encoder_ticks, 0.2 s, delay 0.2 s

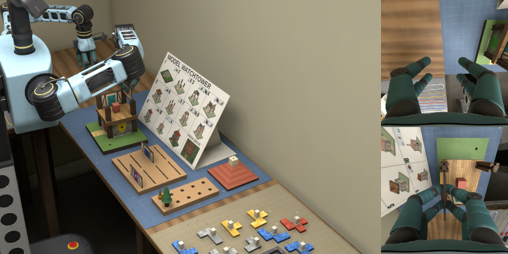R joints 105 0 -100 81 -73 83 76, 419 89 191, -2 0 -100, -100 -6 2, 0, tips 19 -6 130, 19 7 130, -19 6 131, -19 -6 131. L joints 120 91 -113 136 -85 96 -42, 329 319 190, 0 0 -100, 5 -100 0, 50, tips 19 33 131, 19 -33 131, -19 -33 131, -19 33 131. Torso joints 691. Base. Camera -178 -1845 1305, 34 77 -54, 91 -41 0
3238,2043,911,2970,1217,2987,2908,0,19,-6,130,19,7,130,-19,6,131,-19,-6,131,3412,3088,766,3593,1077,3135,1565,50,19,33,131,19,-33,131,-19,-33,131,-19,33,131,691,0,0,2048

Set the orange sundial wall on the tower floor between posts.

3205,2040,882,2975,1190,2951,2912,0,19,21,111,19,-34,93,-19,-36,91,-19,34,93,3412,3088,766,3593,1077,3135,1565,50,19,33,132,19,-33,131,-19,-32,131,-19,32,131,691,0,0,2048
